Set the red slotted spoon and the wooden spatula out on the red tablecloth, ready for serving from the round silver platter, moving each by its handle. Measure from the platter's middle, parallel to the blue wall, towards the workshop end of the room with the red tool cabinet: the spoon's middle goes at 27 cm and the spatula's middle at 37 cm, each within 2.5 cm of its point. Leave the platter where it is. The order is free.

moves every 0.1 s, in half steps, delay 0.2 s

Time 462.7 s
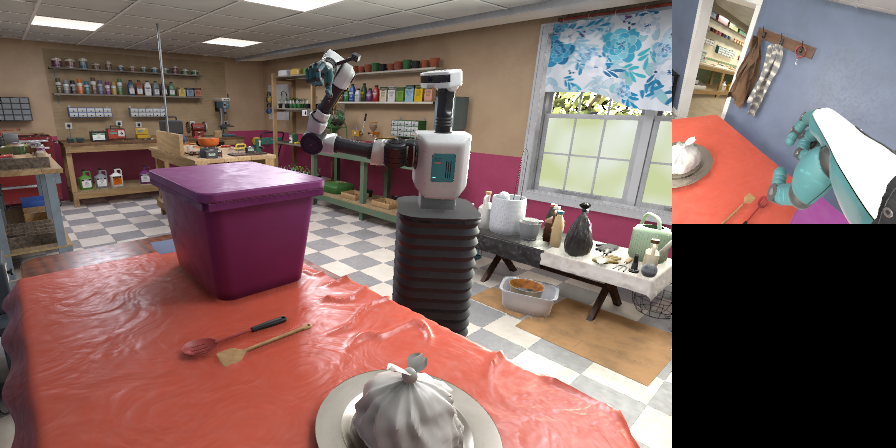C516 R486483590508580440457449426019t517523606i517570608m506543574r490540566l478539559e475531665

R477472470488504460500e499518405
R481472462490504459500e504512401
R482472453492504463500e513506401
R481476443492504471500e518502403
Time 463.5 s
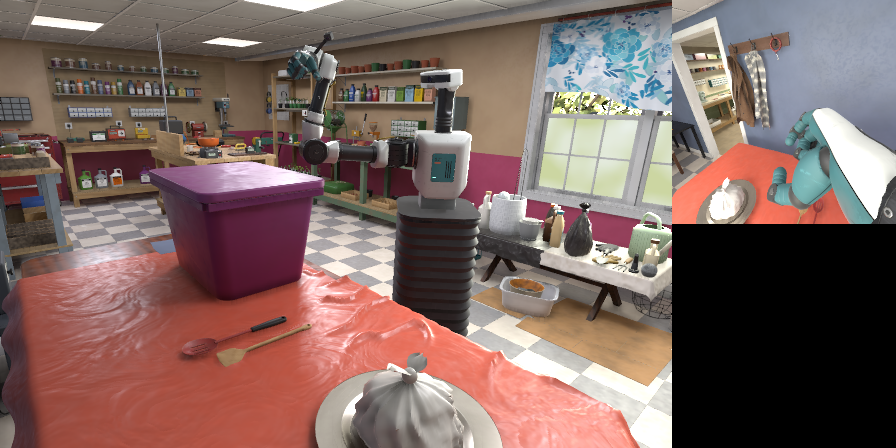C516 R476473573537559428432465436019t517523606i517570608m506543574r490540566l478539559e480535624

R489506413503514508500
R499510416505514509500
R506514420507514508500
R517516425511512509500
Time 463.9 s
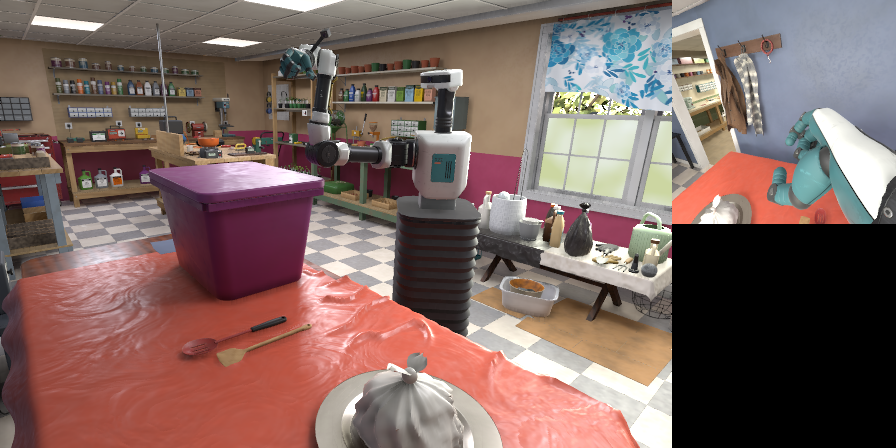C516 R473474557531560426428464441019t517523606i517570608m506543574r490540566l478539559e488534609

R525518430514512510500
R533518436515510512500
R539518442515510512500
R541518448517508511500
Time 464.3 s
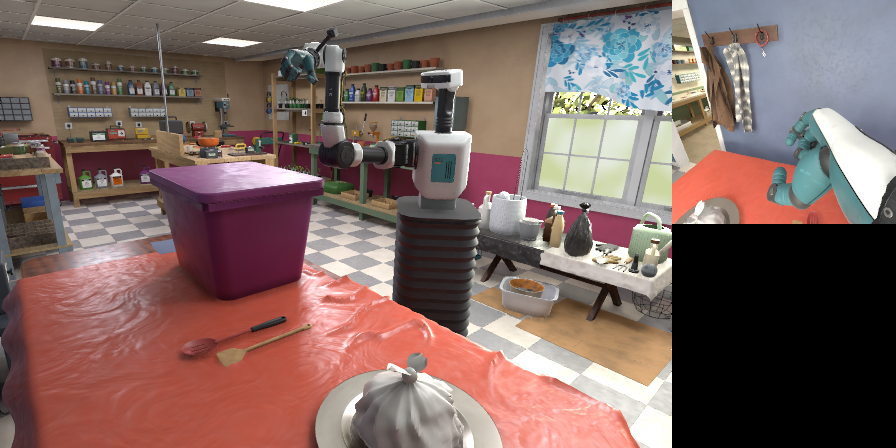C516 R475479540520568429425464444019t517523606i517570608m506543574r490540566l478539559e504533591

R544516455517508511500
R547514463517506511500
R547510469516506509500
R546510474514504510500
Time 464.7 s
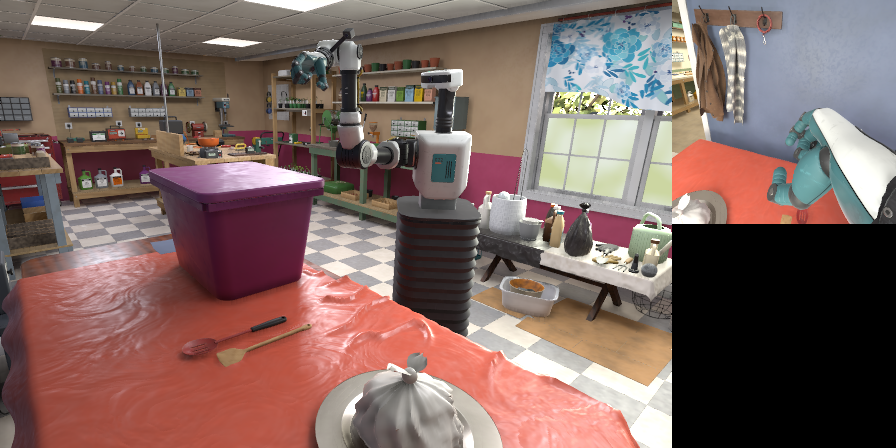C516 R483484530511576436425464444019t517523606i517570608m506543574r490540566l478539559e518532582

R542508480512504511500
R539506485511502509500
R534502488511502507500
R529500492509502508500
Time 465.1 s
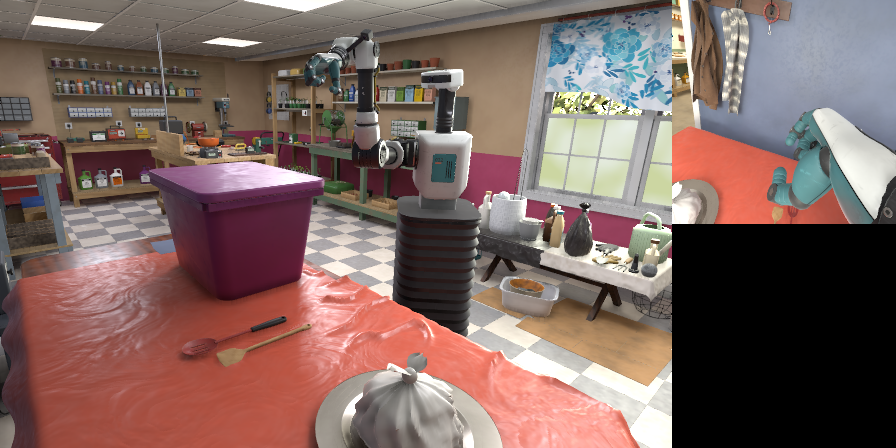C516 R491487524504583444426465443019t517523606i517570608m506543574r490540566l478539559e528531578

R523500494506502506500
R516498497
R509498501503500501500
hold
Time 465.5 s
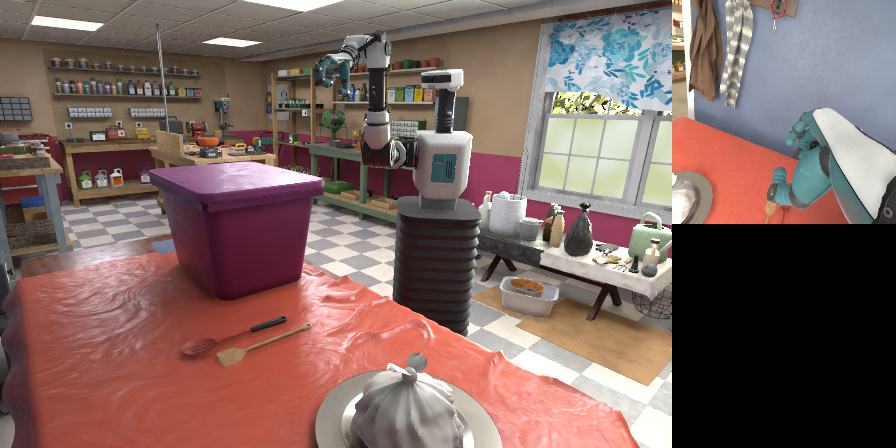C516 R496487523500586449427465442019t517523606i517570608m506543574r490540566l478539559e533530576

hold
hold
R492532496502516493500
R481570494504532486500
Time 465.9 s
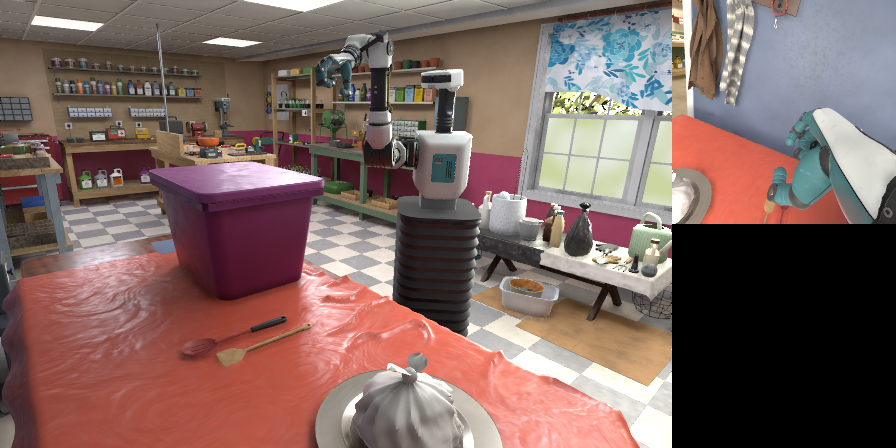C516 R496488523499586449427465441019t517523606i517570608m506543574r490540566l478539559e533530576

R471600489504542482500
R470600491504544482500
R470600493504546482500
R473600494505546484500
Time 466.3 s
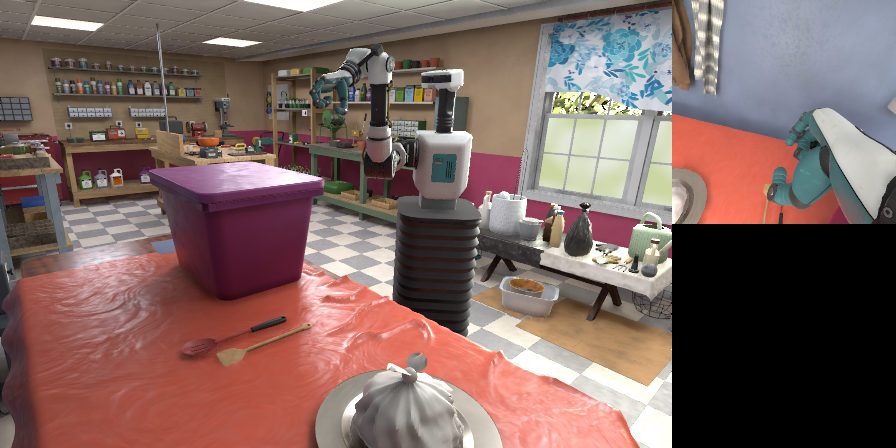C516 R492502521497587452413474458019t517523606i517570608m506543574r490540566l478539559e533539575

R473602494504546486500
R473602494502544489500
R473602496502544489500
R473602496502544489500
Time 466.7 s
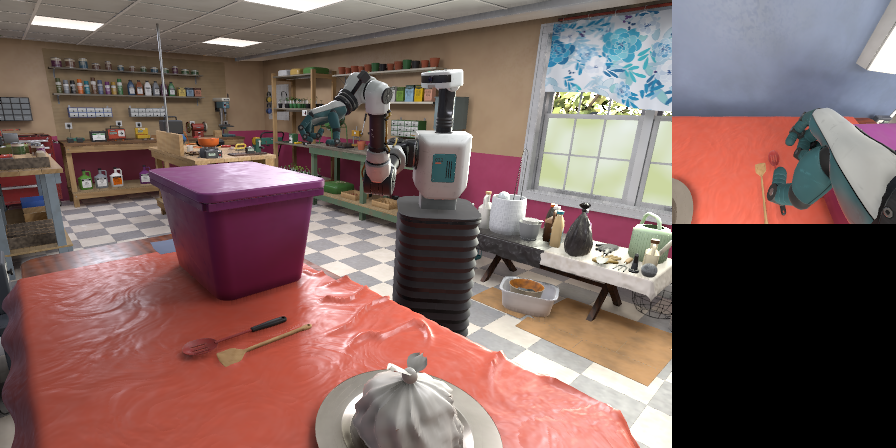C516 R484526519491589456401486491019t517523606i517570608m506543574r490540566l478539559e533556577

R474602498501544491500
R476604498500542494500
R477602500500542494500
R477604501500542494500
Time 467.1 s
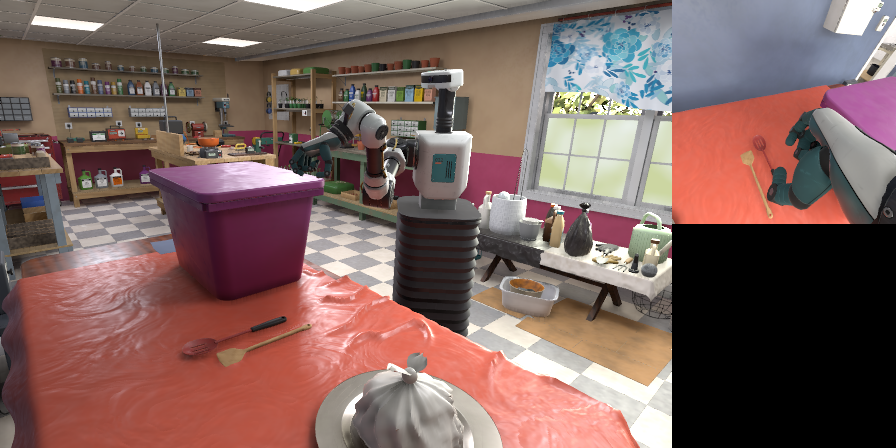C516 R478548518485591460402493521019t517523606i517570608m506543574r490540566l478539559e533566580

R478604503499542496500
R479602505497540499500
R479602505497538499500
R479602507496538499500
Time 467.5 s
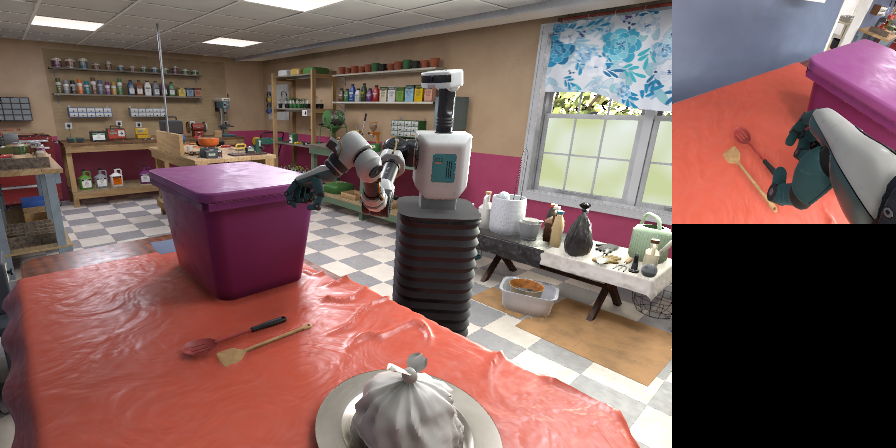C516 R473570519477591465412496548019t517523606i517570608m506543574r490540566l478539559e533573583

R482604508496538499500
R482602510494536500500
R484592510494532500500
R487578511494528502500
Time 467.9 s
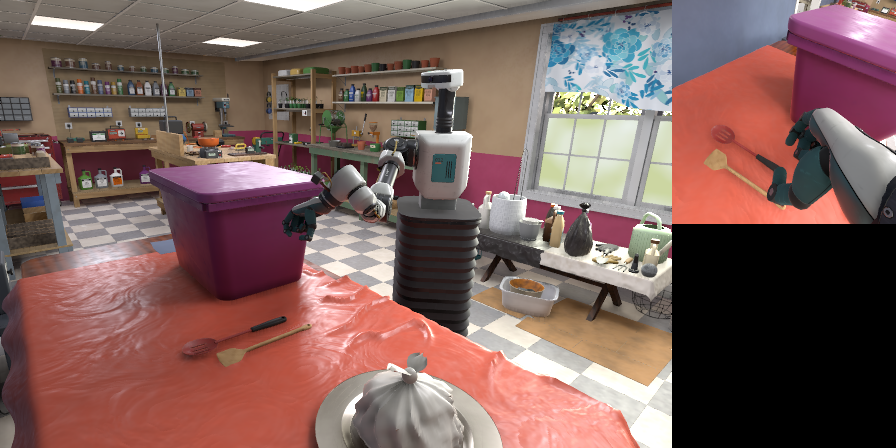C516 R468591520469590470428498569019t517523606i517570608m506543574r490540566l478539559e533577585

R492544507496516501500
hold
hold
hold
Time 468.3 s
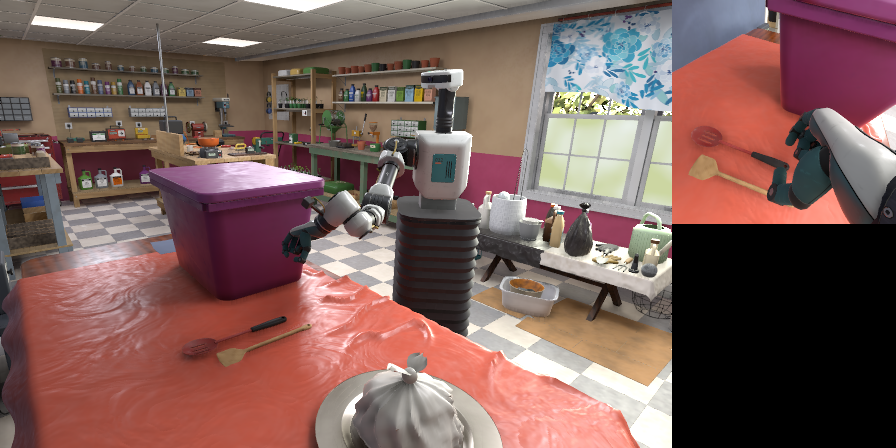C516 R466603521464589472437499578019t517523606i517570608m506543574r490540566l478539559e533578586

hold
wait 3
R503498501
R503508501e497510499
R503520501e497526497
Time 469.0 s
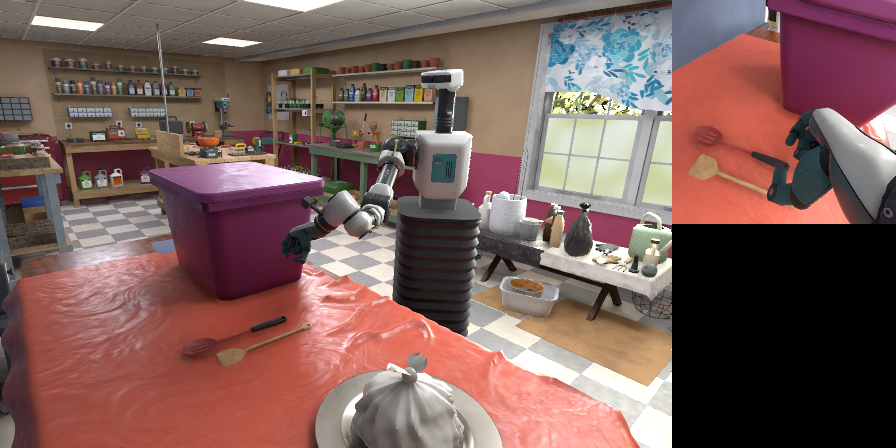C516 R466603521465589472437499578019t517523606i517570608m506543574r490540566l478539559e533578586

R503536501e497546497
R501544502e497554497
R501554502e497560499
R501552504e497558499
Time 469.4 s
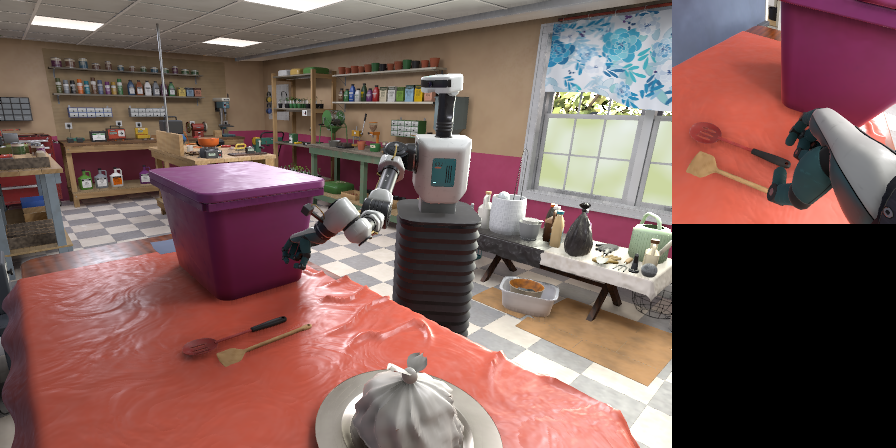C516 R466610521465589472437499578019t517523606i517570608m506543574r490540566l478539559e532586585

R503544503e497554497
R503532503e496548495
R503530501e496548493
R503538501e496552493
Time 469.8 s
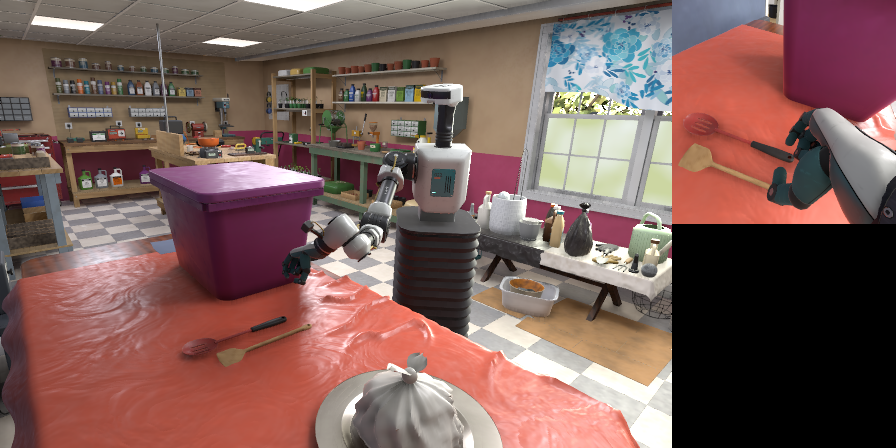C516 R466620521465589472437499578019t517523606i517570608m506543574r490540566l478539559e532597585

R503542501e496556495
R501540504e494554496
R501534504e494552496
R503536503e496552493
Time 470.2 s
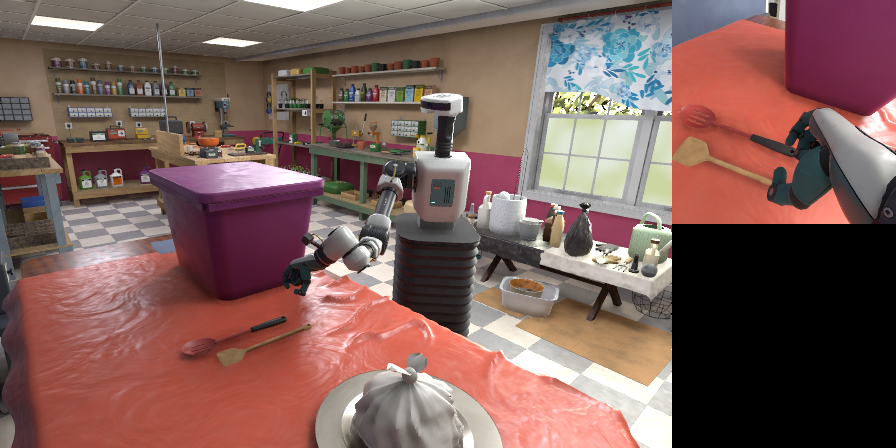C516 R466629521465589472437499578019t517523606i517570608m506543574r490540566l478539559e531609585

R503536501e496552493
R503536501e495552491
R503534501e495552491
R503536501e495554491
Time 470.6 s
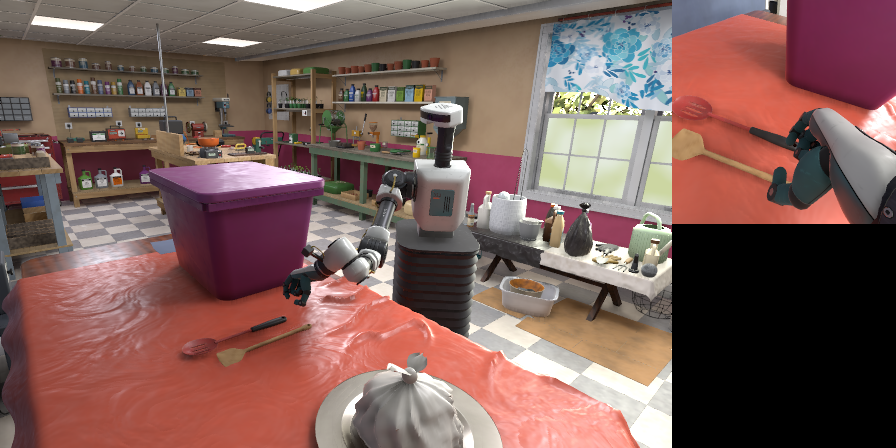C516 R466637521465589472437499578019t517523606i517570608m506543574r490540566l478539559e531620584

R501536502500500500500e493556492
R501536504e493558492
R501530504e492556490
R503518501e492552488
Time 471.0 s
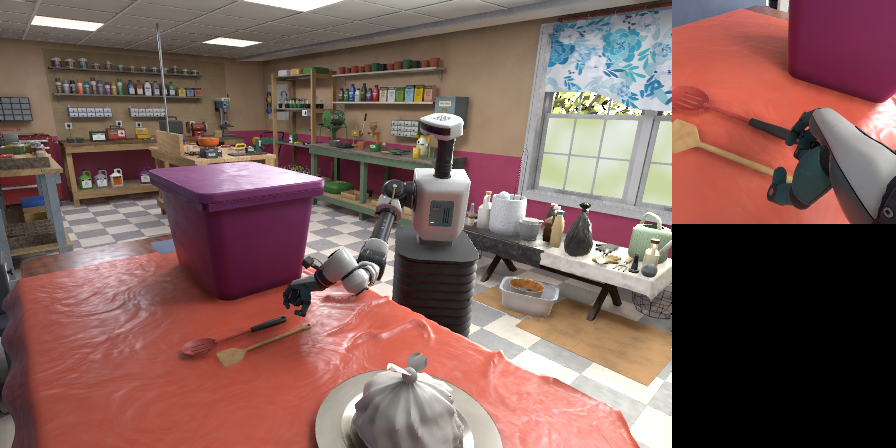C516 R466645521465589472437499578019t517523606i517570608m506543574r490540566l478539559e530628583

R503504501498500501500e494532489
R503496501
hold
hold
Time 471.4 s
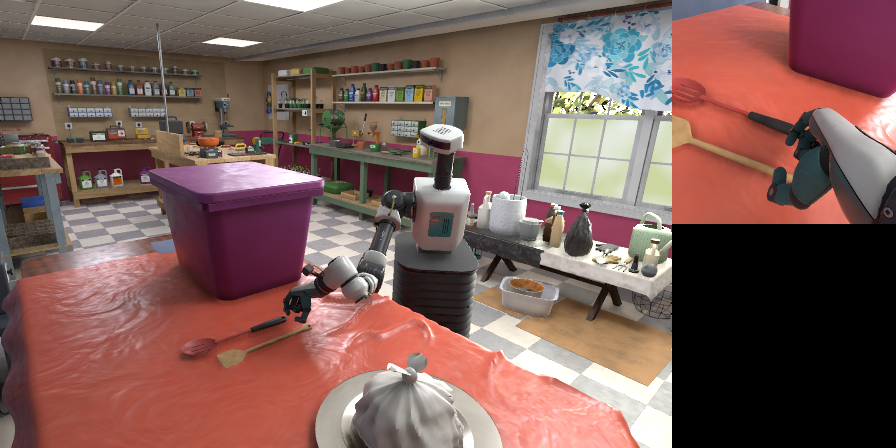C516 R466648521465589471437500578019t517523606i517570608m506543574r490540566l478539559e528639581

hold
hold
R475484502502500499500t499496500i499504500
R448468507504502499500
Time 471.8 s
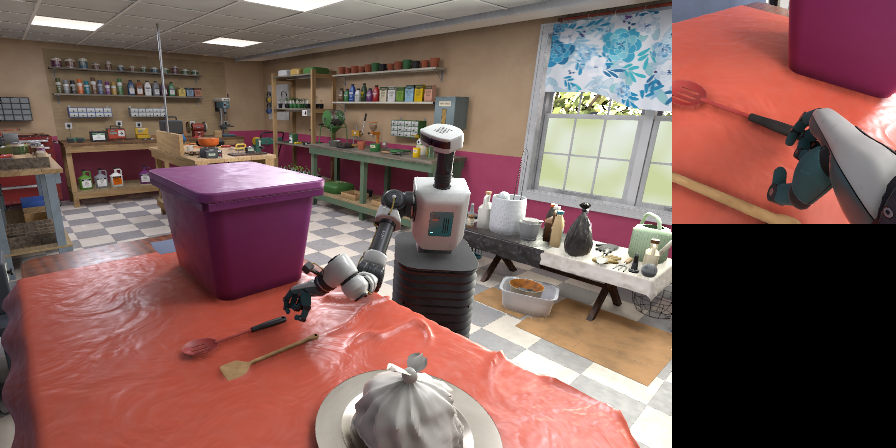C516 R466648521465589471437500578019t517523606i517570608m506543574r490540566l478539559e529639581

R429470526
R431492547501502497500t500499500i500501500
R445510555498500501500
R462516551496498506500
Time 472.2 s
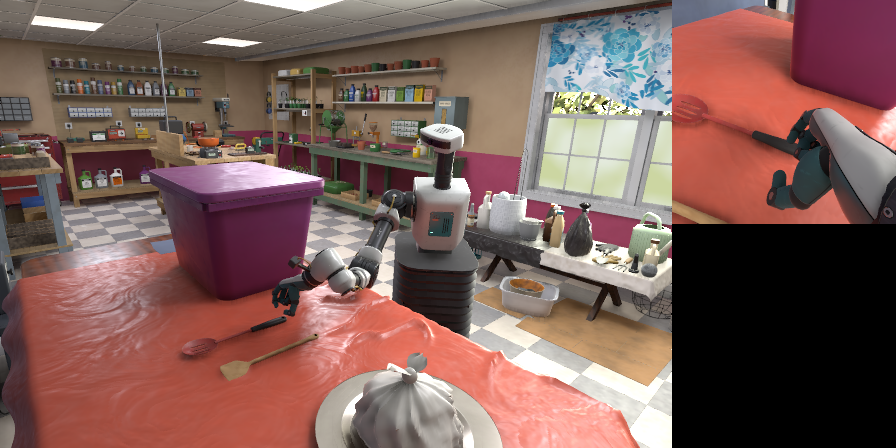C516 R454644525466590473438499578025t516519606i516574608m506543574r490540566l478539559e520635583

R483514531496496506500
hold
R501496502
hold
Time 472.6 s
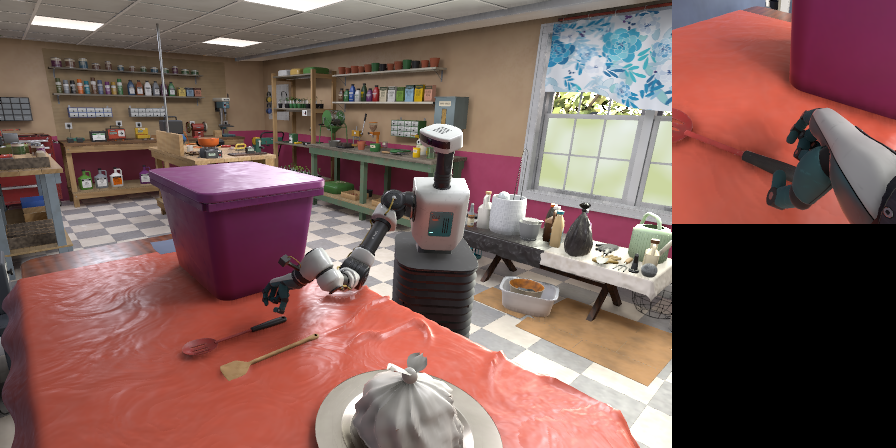C516 R448647532464588470437500577024t516519606i516574608m506543574r490540566l478539559e515640590

hold
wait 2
R501498504
hold
hold
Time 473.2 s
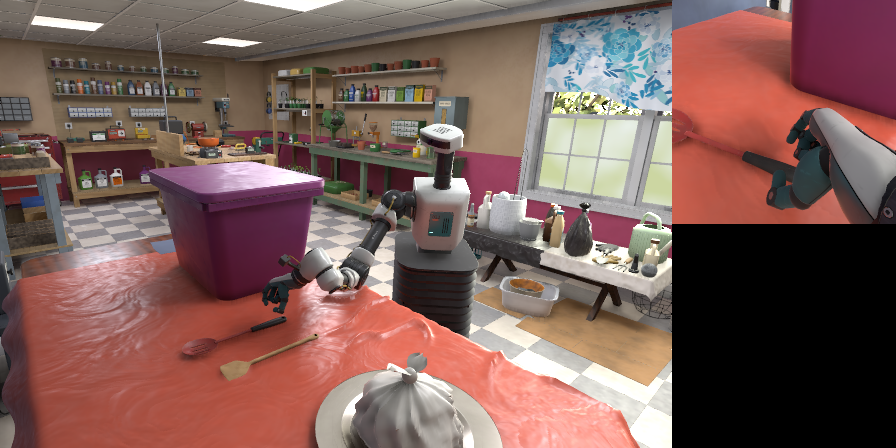C516 R448647532464588471437500577024t516519606i516574608m506543574r490540566l478539559e515640590

hold
R480518484500502500500
R459540465
R459554465
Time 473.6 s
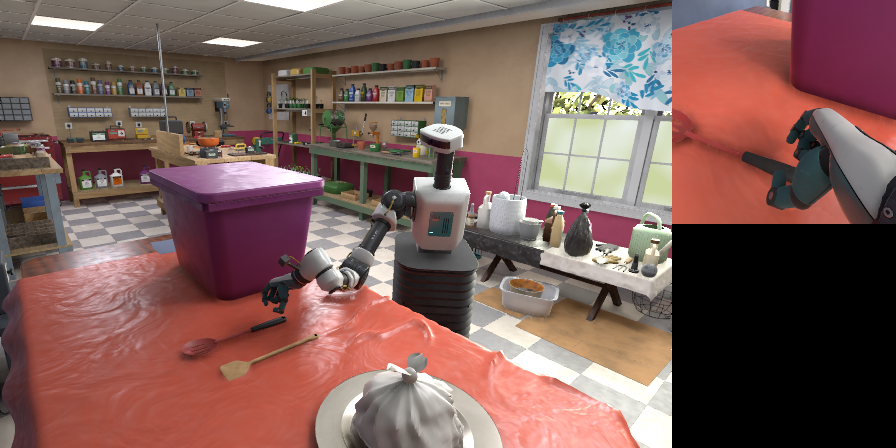C516 R447647532464588471437500577024t516519606i516574608m506543574r490540566l478539559e515640591

R473552477498500501500
R489544491
R497532499
R503516501
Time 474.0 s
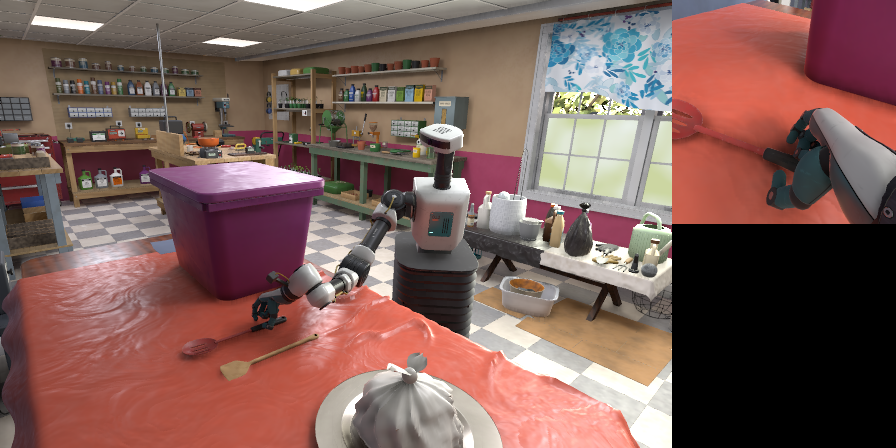C516 R440658526464589471438500578024t516519606i516574608m506543574r490540566l478539559e515635586

R504512501t500504500i500495500r500500501
hold
R504508499i501495500
Rt501503500i501495500
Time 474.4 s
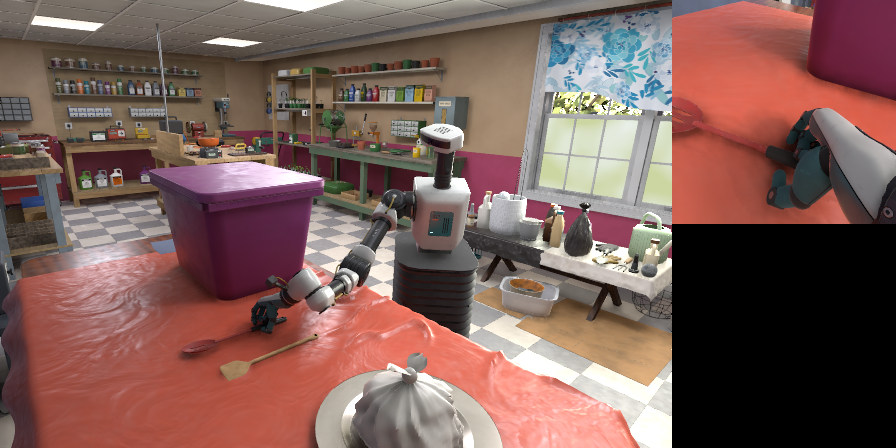C516 R440660526464588471437500578020t516522606i517571608m506543574r490540564l478539559e515635586

Ri501495500
Rt500503500i500495500
Rt500503500i500495500
Rt500503500i500495500
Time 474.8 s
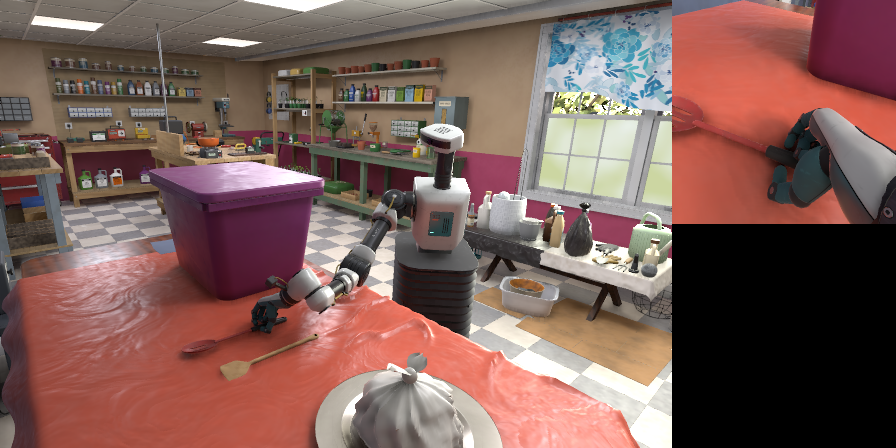C516 R440661526464589471437500578014t517525606i518565608m506543574r490540564l478539559e515635586

Rt501503500i501495500
Rt500504500i500500499
Rt500504500i500501500
Rt500504500
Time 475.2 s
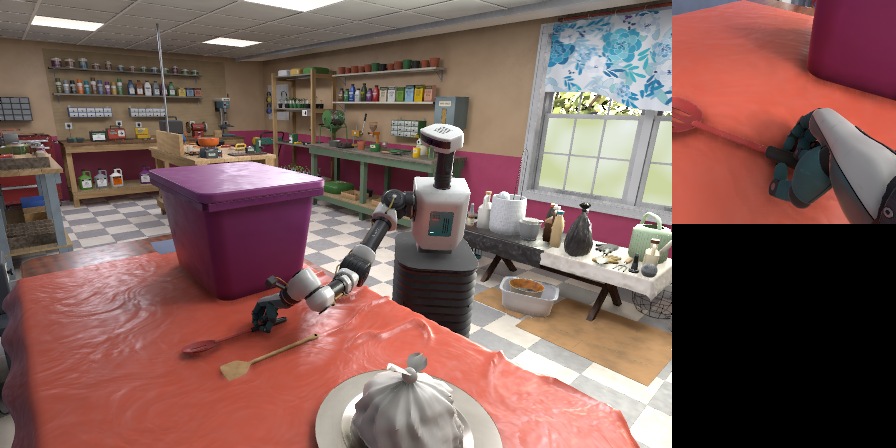C516 R440661526464589471437500578008t518529606i518561608m506543574r490540564l478539559e515635586

Rt500505497i501493497m500500499r500500501l501500499
Rt501511494i502486493m500500497r500501498l501500498
R503506501t502517490i504482489
R504496501i504483490m500500497r500500497l501500497
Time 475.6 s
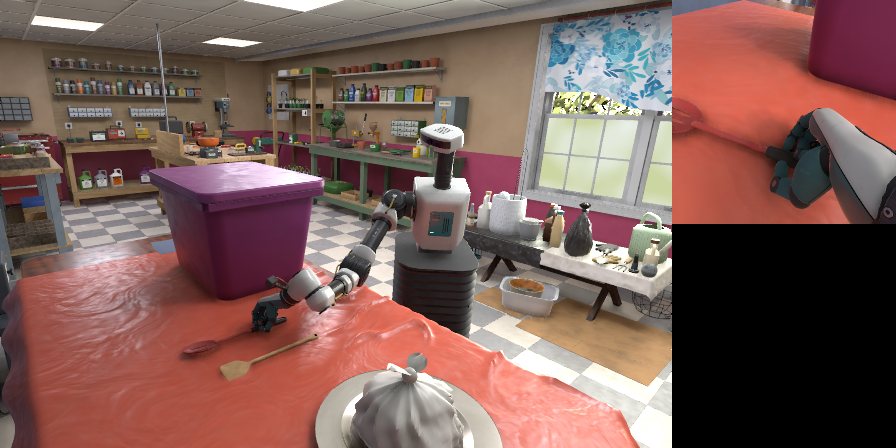C516 R440661525464589471437500578007t517531606i518561607m506543573r490541563l479539558e515635586

R504484501t502518490i504482490m500500497r500500497
R503466501m500500497l501500498
R503448503t501516492i503483491m500500497r500501497l500500498
R503430503t500512494i503488493m500500497l500500498
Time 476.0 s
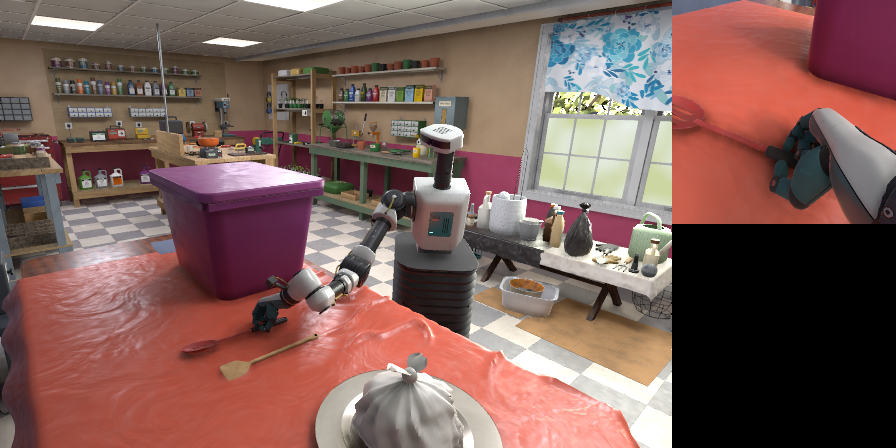C516 R440659525464589471437500578006t519531607i518561608m506544569r490541560l479540556e515635586

R503426503t499509496i502490495m500500497r500501497l500500498
R501446502t499511494i500488493m500500497l500501498
Rt500513493i501487492m500500497r500501498l500501498
Rt501514492i502485491m500501498
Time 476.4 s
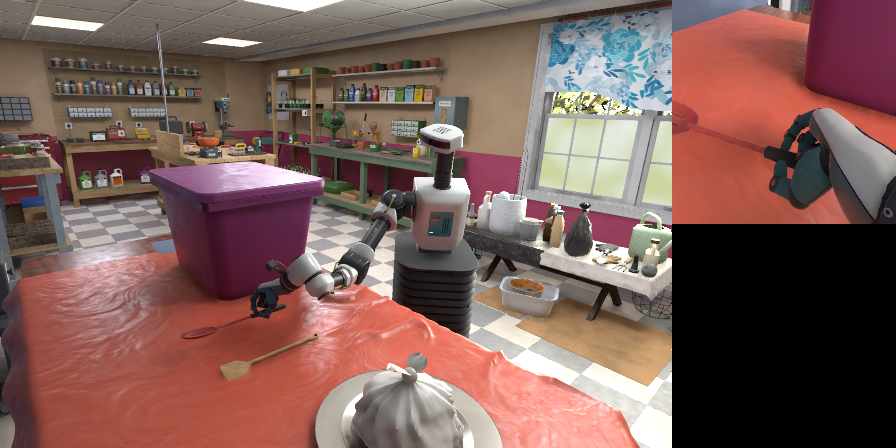C516 R440647525464588470437500578006t518531607i519561609m506544565r490542557l479540553e514631584

Rt501516491i503483489l500501499
R503494503t501518490i500482488m500501499l500501499
hold
hold
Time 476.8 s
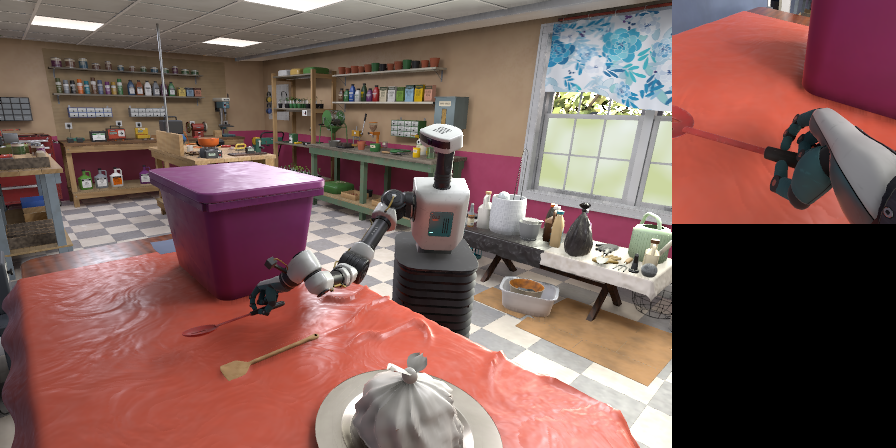C516 R440647525464588471437500578006t518531607i518561609m506545563r490543556l478541552e514631584

R520488491
R542480480
R566472465499498503500
R579472458499496503500
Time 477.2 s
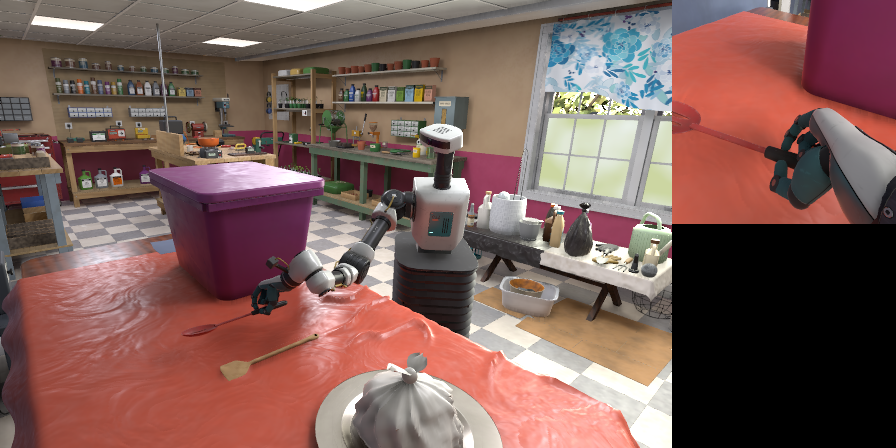C516 R443645523464588471438500578007t518531607i520561609m506545563r490543556l478542551e516631582

R588476453500494500500
R591480450500494500500
R593484449500494500500
R593488449500494500500
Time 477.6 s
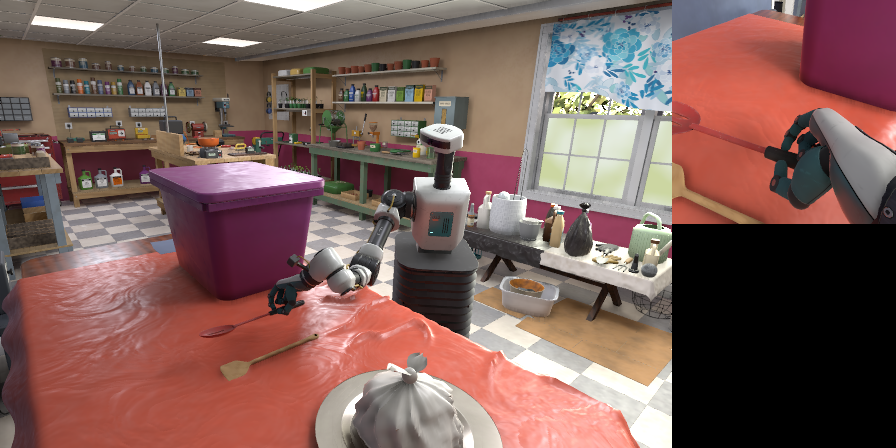C516 R460641514464588469435500576007t518531607i520561609m506545563r490543556l478542551e527630576

R595490451500492500500
R593496451500492500500
R593502451498492501500
R591506450498494501500
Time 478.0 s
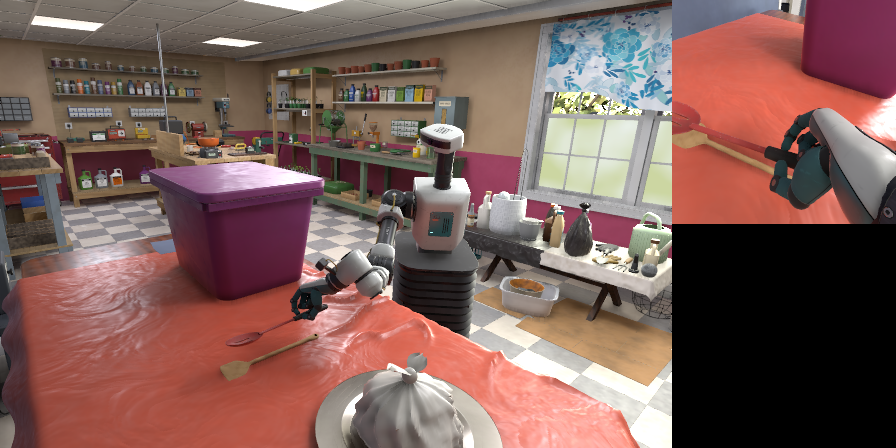C516 R479640504466588468431500573007t518531607i520561609m506545563r490543556l478542551e539627570

R589516451498494501500
R586528454
R574548462500496500500
R558560472
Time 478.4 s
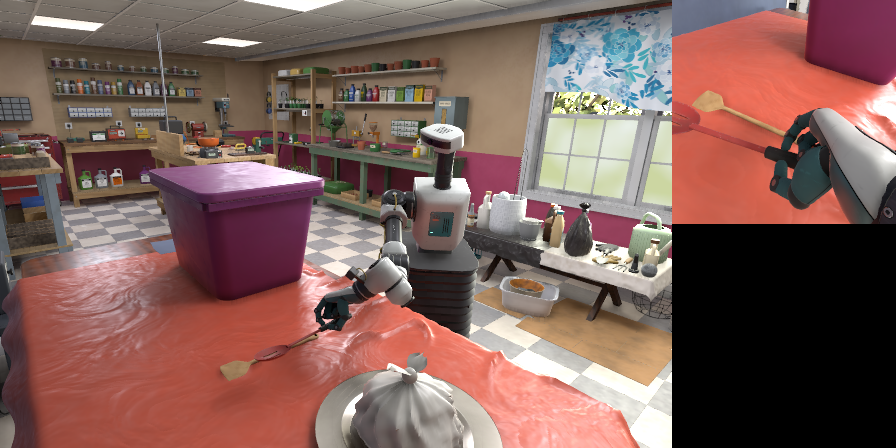C516 R496644494467588466429500570007t518531607i520561609m506545563r490543556l478542551e550623567

R533564485
R515556495
R504542501
R503528503t502514493i501485490
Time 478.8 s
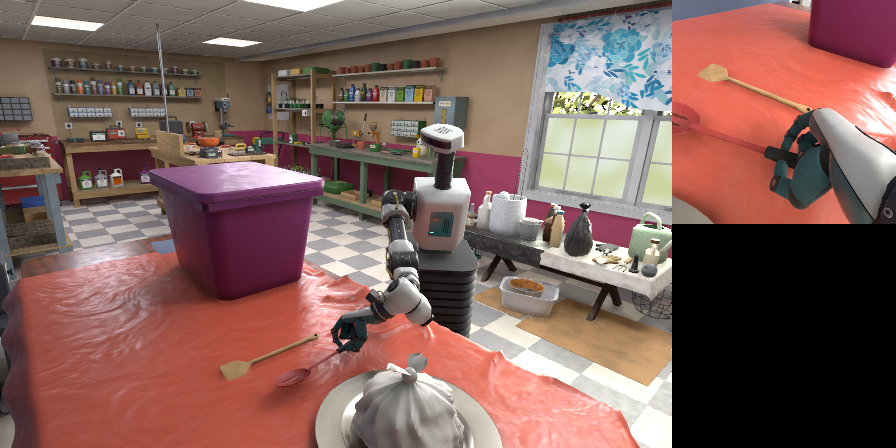C516 R504656489467588466428500569007t518531607i520561609m506545563r490543556l478542551e555622566

R503512503t501505498i500495497
R501502504t500499500i500501500
Rt499497500i499504500
Rt499494500i500506500
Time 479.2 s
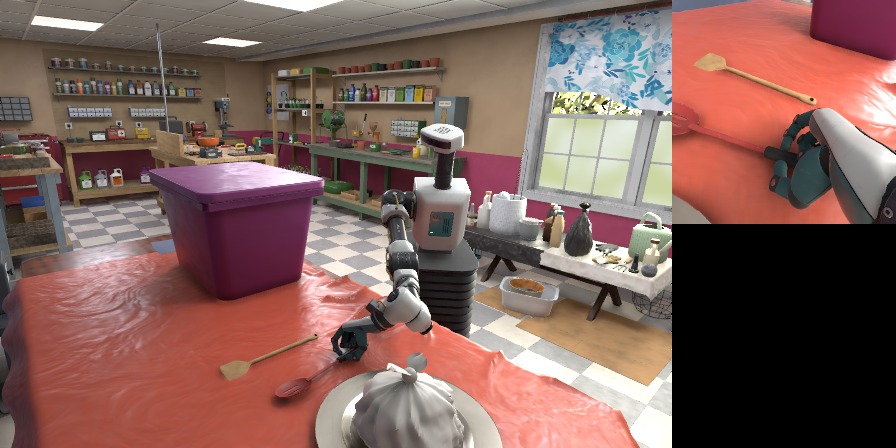C516 R504660489467588466428500569007t519531607i520561609m506545563r490543556l478542551e555622566

Rt498484500i498517499m500499505r500500503l501498503
Rt497488499i497514499m500499506r500499504l500498506
Rt498492499i497509499m500500506r500498507l500499504
Ri498502499m500500506r500499504l500499502
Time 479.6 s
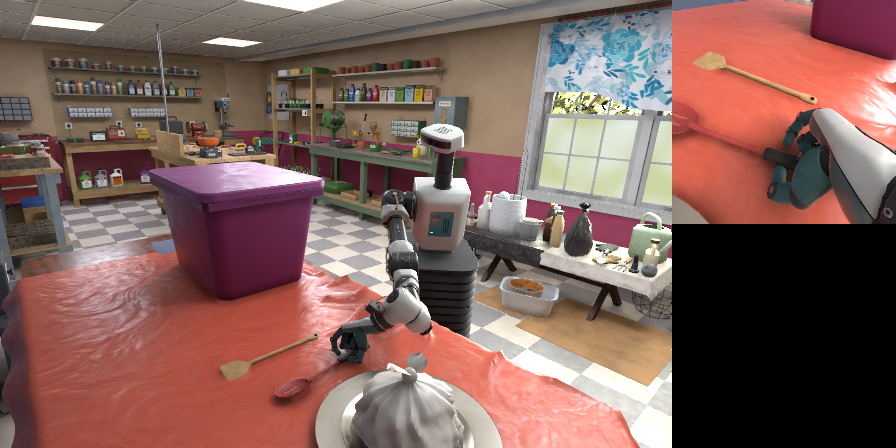C516 R504661489467588466428500569022t517521607i519572609m506544565r490542558l479540552e555623566

Rm500500506r499501503l500500502
Ri499500500r500500502
Rr500500502
Rl501500502
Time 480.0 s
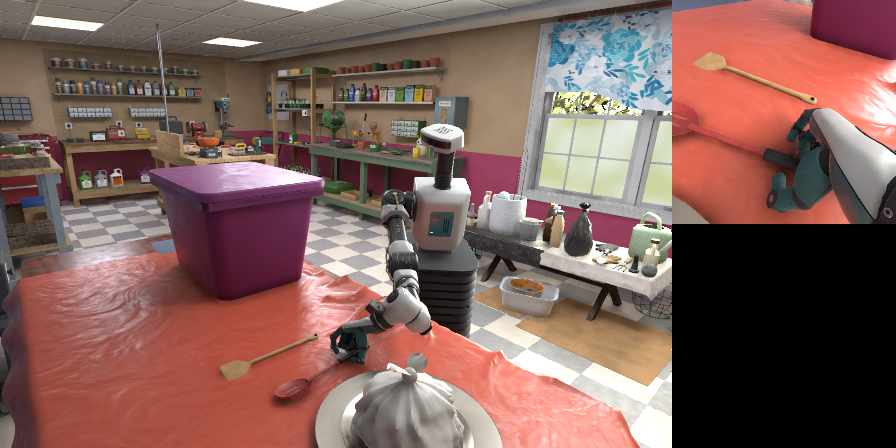C516 R504661489467588466428500569029t516517607i516577607m506544574r490541563l478539557e555623566

Rr500499502
Rr500499502
Rr500499503l500500501
R501484502
R501462502
R494432506499502503500
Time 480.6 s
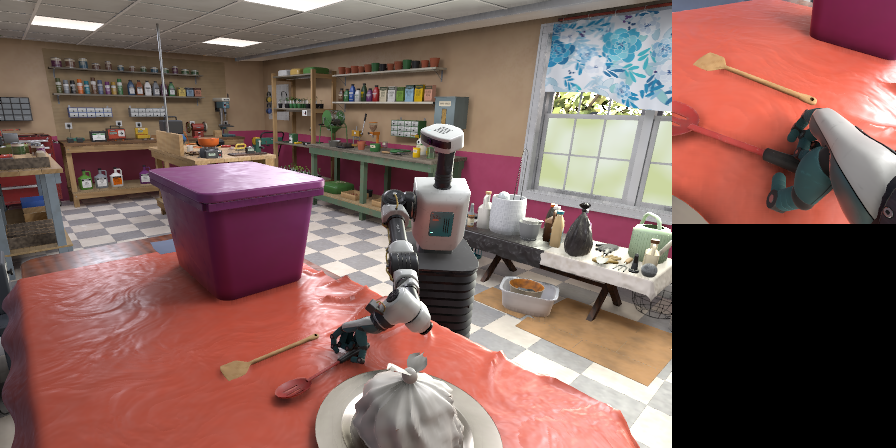C516 R504660489467588466428500569029t516517607i516577608m506544574r490540566l479539559e555623566

R480408515499506503500r500500499
R453414529499510503500
R423440541499512503500
R406476553499510503500t501505500i501495500
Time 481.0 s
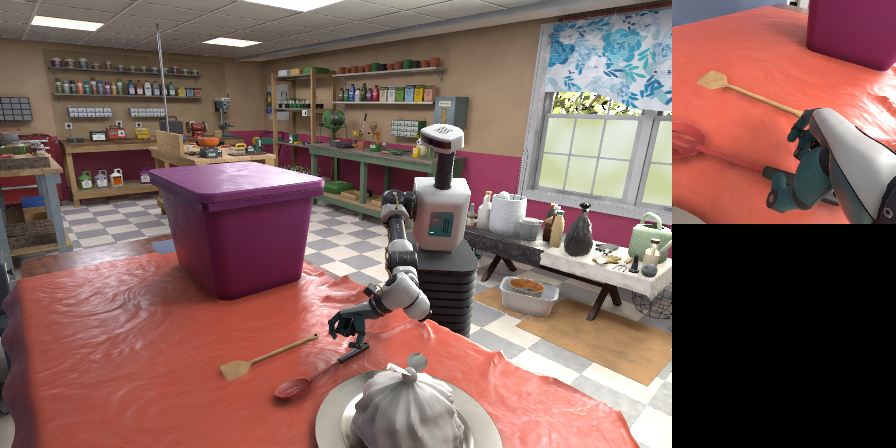C516 R500645491465587466430500572029t516517607i516577608m506544574r490540566l479539559e552621565

R402496559499510503500
R406510559499508503500i501495500
R417518556498506501500t500503500i500497500
R442518541498504501500t500502500
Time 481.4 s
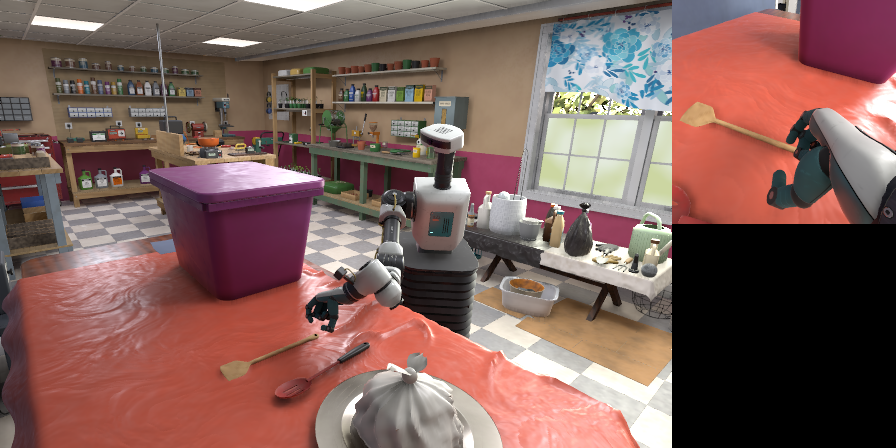C516 R480644502462587468435500576022t517521607i517572608m506544574r490540566l479539559e541627570

R472508522t500499499i500498499
Rt500504498i501493497m500500498r500501498l500500498
Rt500501499i500498499m500499500r500501500l501500500
Rt501506499i501495499m500500498r500500498l500500498
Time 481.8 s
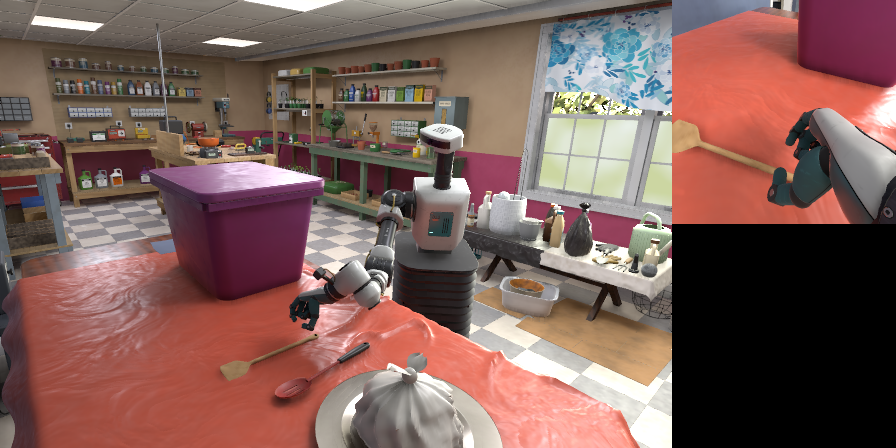C516 R472646507461586468437500577019t516522606i517569607m506544574r490540566l478539559e536631573

Rt500499501i499504502m500500501r500500501l500500501
Rm500500501
R492504494t500497501
R474518479m500500501
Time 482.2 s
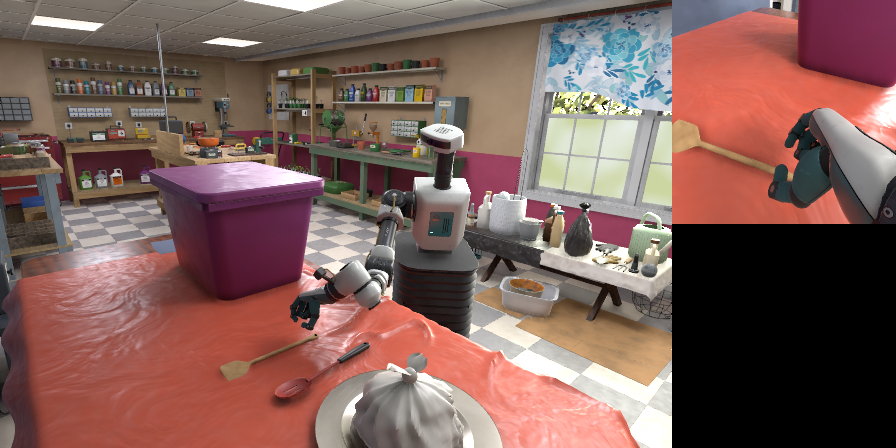C516 R472646507461586468437500577016t517525606i517569607m506543573r490540566l478539559e536631573

R464534470500502500500
R467544471
R476544481
R489540491
